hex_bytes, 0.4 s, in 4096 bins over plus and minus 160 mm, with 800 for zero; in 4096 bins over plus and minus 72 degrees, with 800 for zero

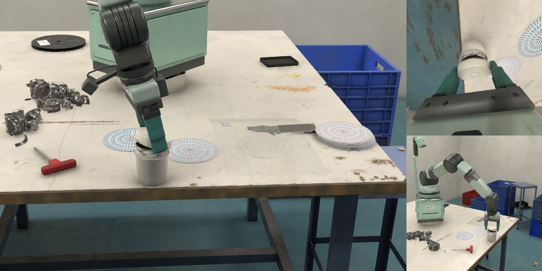R -84 487 1098, 21 97 7, -33 0 94, 70. Camera 578, 1 40 92, 100 -2 0

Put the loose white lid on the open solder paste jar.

8587FD81D7FD70F7FF5CE
